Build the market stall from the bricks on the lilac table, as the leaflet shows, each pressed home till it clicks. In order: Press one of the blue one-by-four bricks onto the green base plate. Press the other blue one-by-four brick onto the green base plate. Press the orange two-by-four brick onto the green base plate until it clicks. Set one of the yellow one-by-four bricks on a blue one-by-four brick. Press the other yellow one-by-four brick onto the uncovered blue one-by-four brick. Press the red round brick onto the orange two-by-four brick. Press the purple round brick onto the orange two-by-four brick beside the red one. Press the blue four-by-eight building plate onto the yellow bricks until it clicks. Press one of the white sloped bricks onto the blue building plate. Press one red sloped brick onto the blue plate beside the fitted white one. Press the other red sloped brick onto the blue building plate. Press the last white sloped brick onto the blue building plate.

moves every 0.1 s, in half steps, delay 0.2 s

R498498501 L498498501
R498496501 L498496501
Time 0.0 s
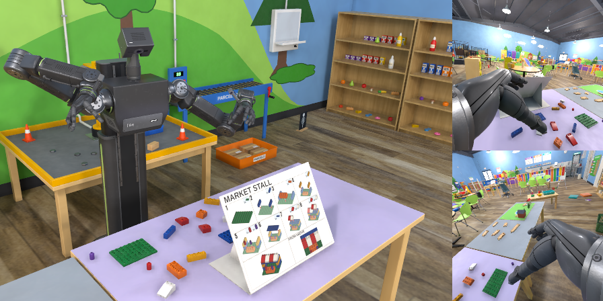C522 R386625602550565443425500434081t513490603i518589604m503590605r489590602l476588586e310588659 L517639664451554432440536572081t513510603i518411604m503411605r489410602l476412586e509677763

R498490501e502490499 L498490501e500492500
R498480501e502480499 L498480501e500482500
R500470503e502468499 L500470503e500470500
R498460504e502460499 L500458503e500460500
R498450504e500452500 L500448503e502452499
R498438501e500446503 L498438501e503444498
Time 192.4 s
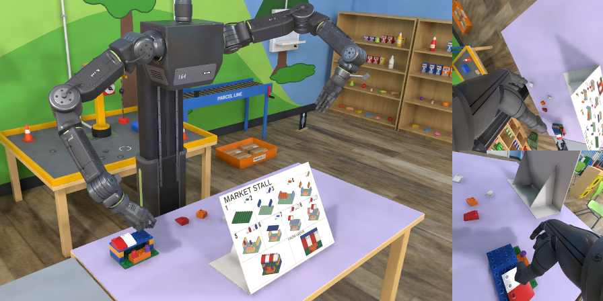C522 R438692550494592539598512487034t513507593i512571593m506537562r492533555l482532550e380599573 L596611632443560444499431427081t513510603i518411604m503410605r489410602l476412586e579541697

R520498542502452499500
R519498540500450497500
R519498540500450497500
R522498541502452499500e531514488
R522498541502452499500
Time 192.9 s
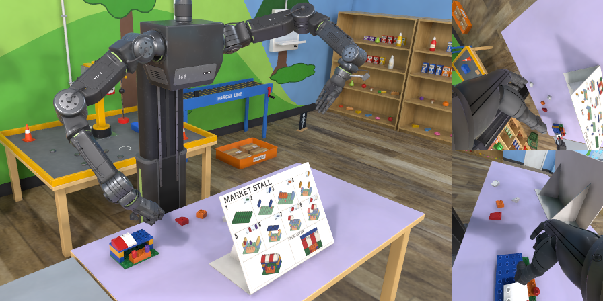C522 R442692558482592535597511522034t513507593i512571593m506537562r492533555l482532550e384602572 L596611632443560444499431427081t513510603i518411604m503410605r489410602l476412586e579541697

R521498539502452499500
R519498540502452499500
R519498540502452499500
R520500542502450499500
R520500542503450500500
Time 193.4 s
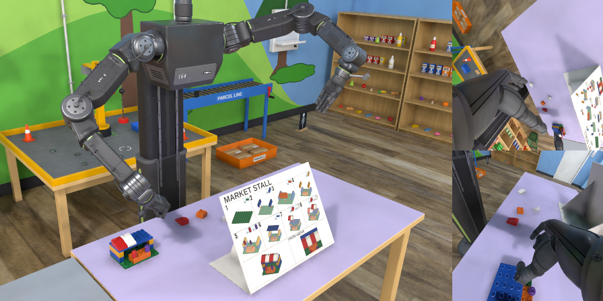C522 R446692566472592528584510553034t513507593i512571593m506537562r492533555l482532550e390605570 L596611632443560444499431427081t513510603i518411604m503410605r489410602l476412586e579540697

R520500542502452499500e541516488
R519502540503452500500e543510484
R518502542503452500500e545506480
R519502540503452500500e548506480
R519502540502452499500e550506481
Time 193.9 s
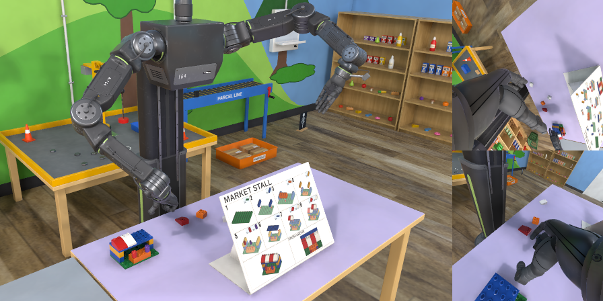C522 R450692574464591518561508579034t513507593i512571593m506537562r492533555l482532550e397609568 L596611632443560444499431427081t513510603i518411604m503410605r489410602l476412586e579540697

R519502540502450499500e552504483
R518502542503450500500e554504483
R518502542501452502500e558504485
R518504542501452502500e561504485
R518504542501452502500e562504487
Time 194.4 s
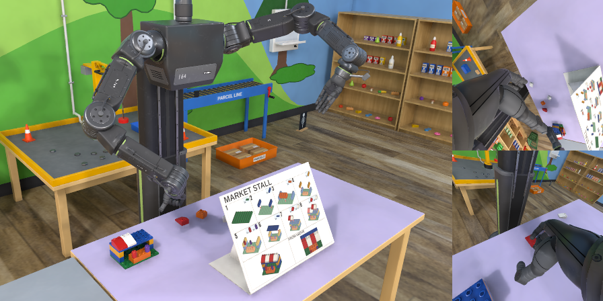C522 R454693581460591506529507595034t513507593i512571593m506537562r492533555l482532550e407610565 L596611632443560444499431427081t513510603i518411604m503410605r489410602l476412586e579541697

R518504542503452500500e566504489
R518504542503452500500e569504492
R518504542503452500500e571502496
R518504542501452502500e575502498
R516504543501452502500e576500499
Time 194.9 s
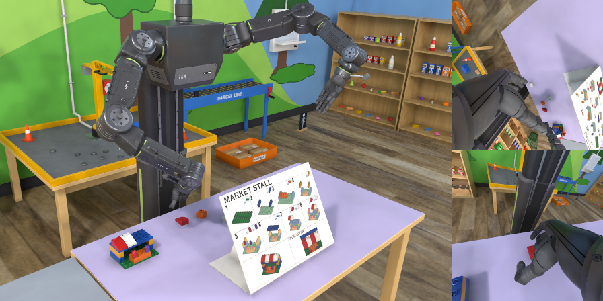C522 R458694589459591493496505600034t513507593i512571593m506537562r492533555l482532550e419610562 L596611632443560444499431427081t513510603i518411604m503410605r489410602l476412586e579541697

R515504541501452502500e578500503
R515506541501450502500e582498507
R515510541501450502500e585500512
R515516541501452502500e587502521
R514532537501456502500e585508530
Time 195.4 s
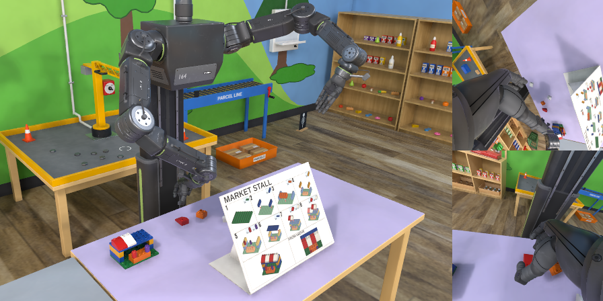C522 R462695597463591481462504592034t513507593i512571593m506537562r492533555l482532550e435611562 L596611632443560444499431427081t513510603i518411604m503410605r489410602l476412586e579540697

R512546531501462502500e581514540
R508558521500474500500e566518544
R504562512e543524543
R501564504e526530543
R498564501e514534544
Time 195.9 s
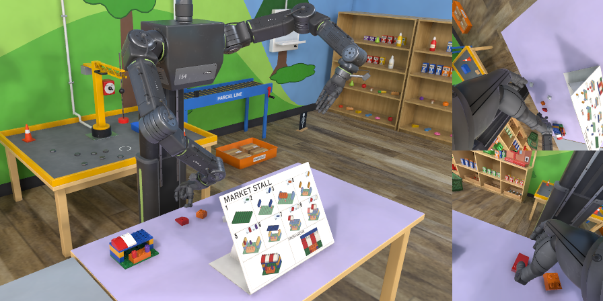C522 R465704603468590472438503579034t513507593i512571593m506537562r492533555l482532550e451613568 L596611633443560444499431427081t513510603i518411604m503410605r489410602l476412586e579540697

R497562500e512534543
R497554500
R497538502
hold
hold
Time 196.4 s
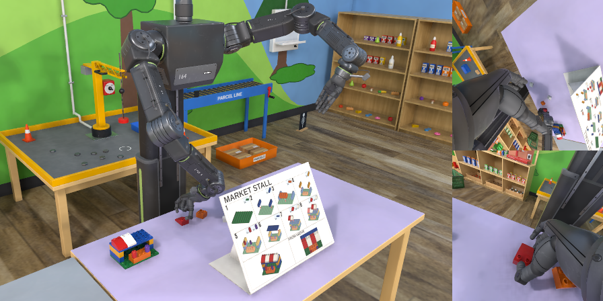C522 R465716603468590471437503578034t513507593i512571593m506537562r492533555l482532550e455619577 L596611633443560444499431427081t513510603i518411604m503410605r489410602l476412586e579540697

hold
hold
R498510497
R498520497
R498524497
R496522498
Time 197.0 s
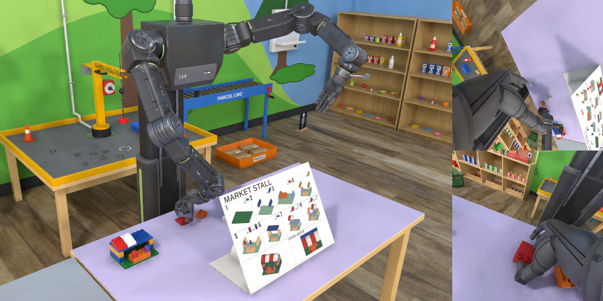C522 R465718603469591471437503578034t513507593i512571593m506537562r492533555l482532550e456621579 L596611632443560444499431427081t513510603i518411604m503410605r489410602l476412586e579541697

R496514498
hold
R499508498497500500500i500501501m499500502
hold
R498506497m499499504
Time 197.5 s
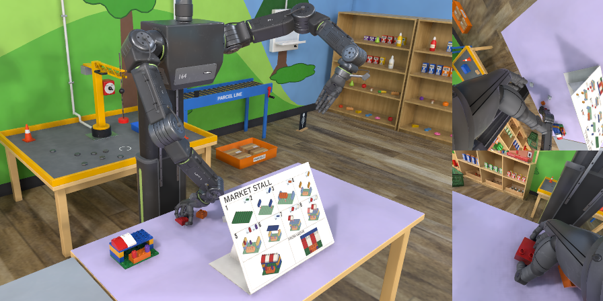C522 R465721603469591472437503578034t513507593i513571593m506537560r492533555l482532550e456623582 L596611633443560444499431428081t513510603i518411604m503410605r489410602l476412586e579540697

hold
Ri499502502
Rt500504498i500497499m500500503
Rt500505497i500495498
Rm500500502
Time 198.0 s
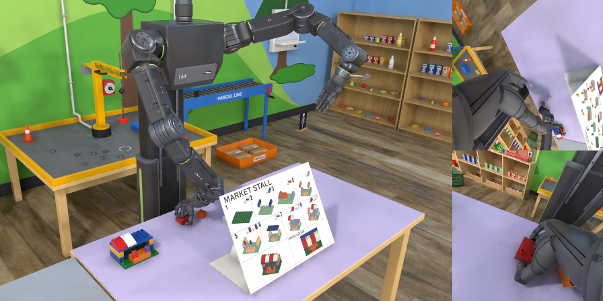C522 R465721603469591471437503578034t513507593i513571593m505537560r492533555l482532550e456623582 L596611633443560444499431427081t513510603i518411604m503410605r489410602l476412586e579541697

Rt500499500i500497499
Rt500504499
Rt500508499i501494499m500499501r500501498l500500498
Rt500512498i501491498m500500499r500500497l501500498
Rm500500498
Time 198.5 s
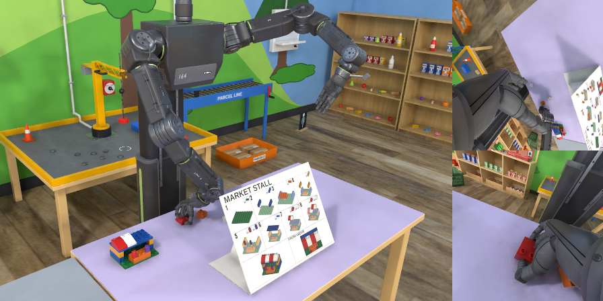C522 R465722603469591471437504578029t513510591i513567591m505537559r492533555l482533550e456623582 L596611633443560444499431427081t513510603i518411604m503410605r489410602l476412586e579541697

Rm500500498r500500498l501501498
Rt501510498m500500498r500500498l501500498
R497504500500500500500m500500498r500500498
Rr500500498l500500498
R497502500
